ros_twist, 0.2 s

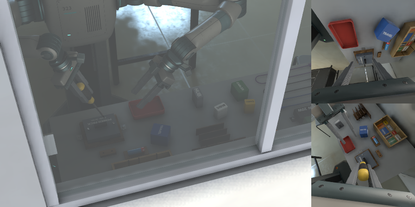R 558 -69 207, 0 36 -93, 77 -59 -23, 29. L 553 118 136, 0 -66 -75, 100 0 0, 70. Base. Camera 1875 -185 1446, -68 19 -70, 28 96 -1

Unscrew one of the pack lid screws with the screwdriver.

right_twist: {linear: {x: 0.005, y: -0.011, z: 0.008}, angular: {x: -0.34, y: 0.56, z: -1.75}}
right_gripper: {position: 0.000}
left_twist: {linear: {x: 0.000, y: 0.000, z: 0.000}, angular: {x: 0.00, y: 0.00, z: 0.00}}
left_gripper: {position: 0.070}
cmd_vel: {linear: {x: 0.000, y: 0.000}, angular: {z: 0.00}}
